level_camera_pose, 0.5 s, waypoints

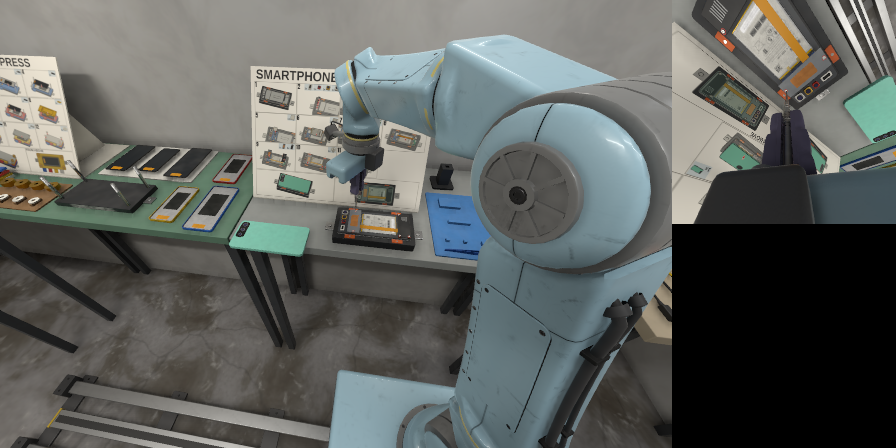R 47 326 429, 1 100 -1, -64 0 -77, 7. Base. Head 8 46. Camera 425, 0 72 70, 100 0 0
R512582357501600499436500423007 B500500500 E500500

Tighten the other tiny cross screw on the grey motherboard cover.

R512580357501600499435501424000
